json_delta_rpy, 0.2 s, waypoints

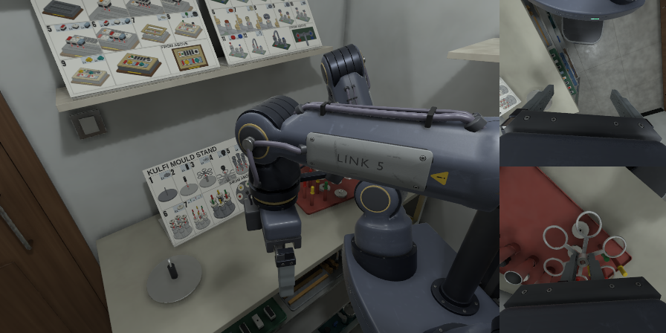R 31 -572 132, 0 0 -100, 46 89 -1, 21. L 377 24 376, 0 0 -100, 0 100 0, 110. Base. Camera 424 317 727, -5 -86 -51, -99 11 -9

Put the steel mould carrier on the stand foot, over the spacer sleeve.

{"right": {"position": {"x": 112.4, "y": 52.6, "z": 4.6}, "rotation": {"roll": 0.0, "pitch": -0.5, "yaw": -1.5}, "grip": 0.00}, "left": {"position": {"x": 0.3, "y": 0.1, "z": -0.4}, "rotation": {"roll": -0.1, "pitch": 0.0, "yaw": 0.0}}, "base": {"forward": 0.0, "left": -0.2, "turn_left": 0.1}}
